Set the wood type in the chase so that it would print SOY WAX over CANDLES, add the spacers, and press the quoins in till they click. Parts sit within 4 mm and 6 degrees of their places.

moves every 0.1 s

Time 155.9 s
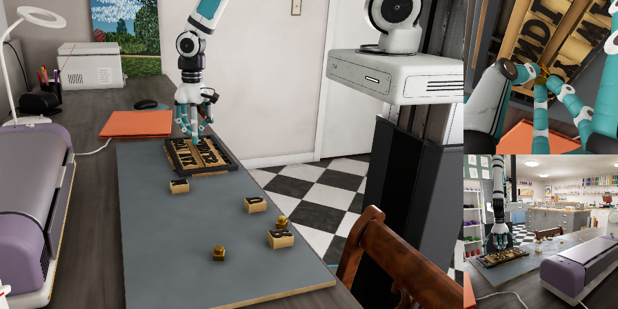C522 R475587513500600501401500511013t500485647i600468640m509512646r491512646l400467639e531441502

R551507467499472499500
R546508471500475499500
R540508475500479500500
R530506482499485500500
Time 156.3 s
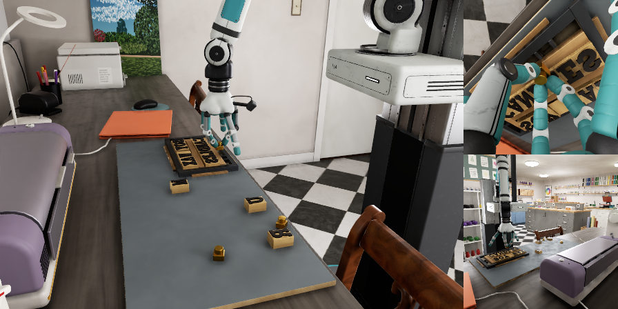C522 R494591501500600500403500476013t500485647i600468640m509512646r491512646l400467639e535436496

R520503488499490499500
R509501494500495499500
R503500499
hold
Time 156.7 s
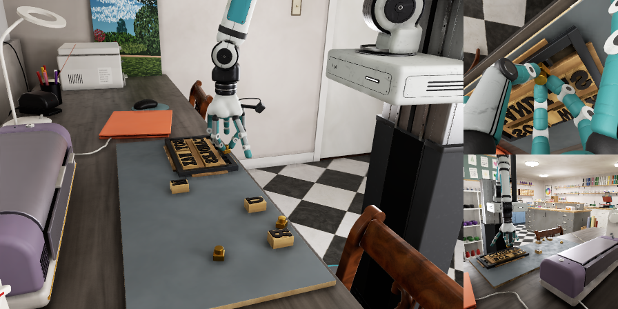C522 R497592499500600500405501470013t500485647i600468640m509512646r491512646l400467639e536435494

hold
hold
hold
R500504500499501503500
R499509500499503505500
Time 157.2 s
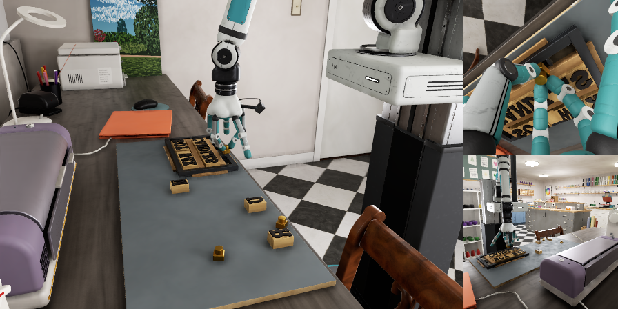C522 R497592498499600500404499471013t500485647i600468640m509512646r491512646l400467639e535435495

R500508500
R500504500500501501500
R499501500
R498499499
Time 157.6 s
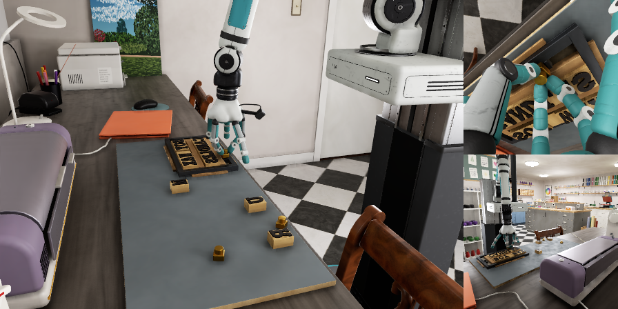C522 R496595498496600500404496473013t500485647i600468640m509512646r491512646l400467639e534437495

R497499499
R497499499
R498501500
R500503500m497496498r503499499
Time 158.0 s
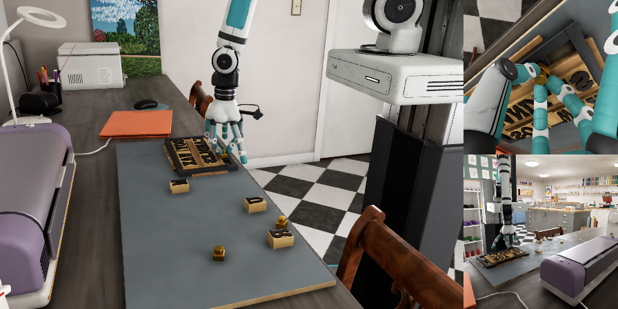C522 R495595498496600500404496473013t500485647i600468640m508512646r491511646l400467639e533437495

R501504501
R501504501t500502499m498497498r502499499
R501503501t500501499m499499499r500499499
Rt500499500m500501500r499500500
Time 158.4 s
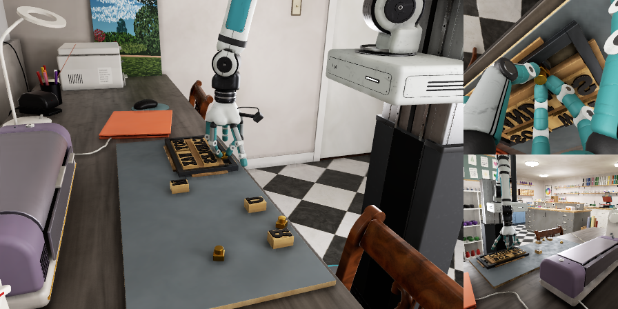C522 R495597498496600500404496473013t500484647i600468640m508512646r492512646l400467639e532439495

Rm501501500
Rt500499500m501501500r499501500
Rt500499500m502501500r499501500
Rt500497500m502503500r497503500
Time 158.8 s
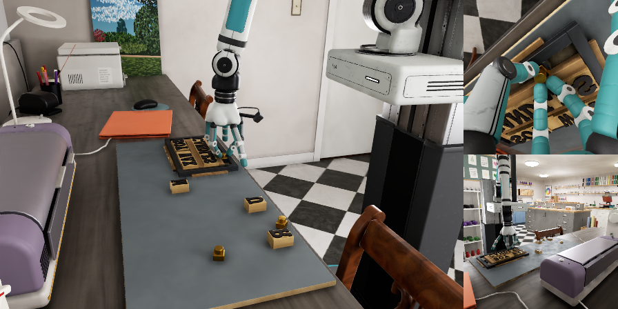C522 R495597498496600500404496473016t500483647i600468640m509513646r491512646l400467639e532439495

Rt500497500m502503500
Ri506498495m502503500r498503500l494498496
Ri510497493l491497493
Ri511497492l490497492
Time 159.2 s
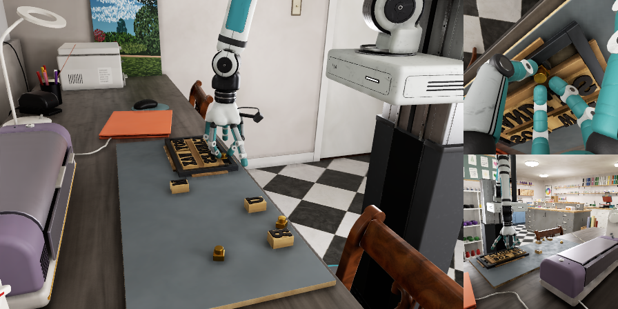C522 R495597498496600500404496473023t500480647i604466636m511516646r489515646l396466636e532439495

Ri508497494l492498494
hold
hold
R501495500500500498500i501500498
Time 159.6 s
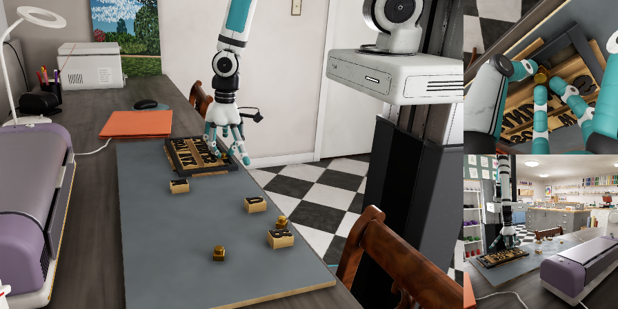C522 R495597498496600499404496473023t500480647i611464631m511516646r488515646l388464630e532439495

R502491501500500496500
R507491508i503499497l500500499
R512495514
R510501511i504499496r500501500l499499499
